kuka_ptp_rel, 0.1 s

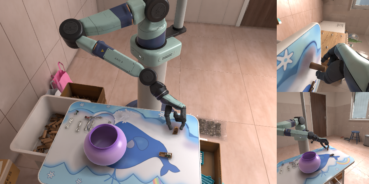R joints 15 100 64 126 -160 23 -12, 218 425 39, 46 64 -62, -81 59 0, 15, tips 15 25 125, 15 69 125, 6 43 74, -10 40 66, -22 39 59. Camera 649 739 802, -40 -54 -74, -81 59 1

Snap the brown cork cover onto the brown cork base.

PTP_REL {A1 0.19, A2 0.47, A3 0.11, A4 -0.11, A5 0.64, A6 0.08, A7 -1.06}
GRIP(15.6)
